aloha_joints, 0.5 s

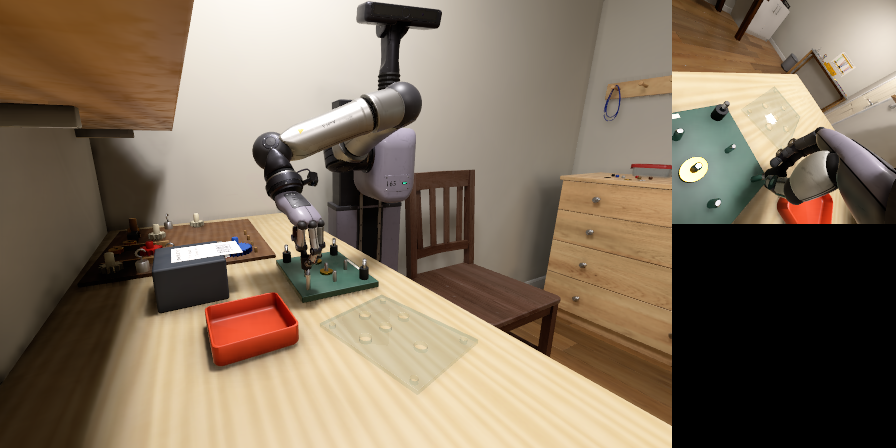R joints 114 -13 -70 109 -73 83 66, 454 -359 853, 0 0 -100, 96 29 0, 10, tips 12 26 104, 19 46 105, 5 50 105, -9 36 47. Torso joints 645. Base. Camera 945 -478 1043, -92 32 -25, 33 95 0
[1.989, -0.230, -1.218, 1.900, -1.268, 1.442, 1.147, 0.12, 0.012, 0.026, 0.104, 0.019, 0.046, 0.105, 0.005, 0.050, 0.105, -0.009, 0.036, 0.047, 0.645, 0.000, 0.000, 0.000]

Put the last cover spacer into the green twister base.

[1.983, -0.236, -1.206, 1.911, -1.256, 1.435, 1.137, 0.00, 0.011, 0.036, 0.101, 0.019, 0.045, 0.104, 0.005, 0.041, 0.101, -0.009, 0.036, 0.047, 0.645, 0.000, 0.000, 0.000]
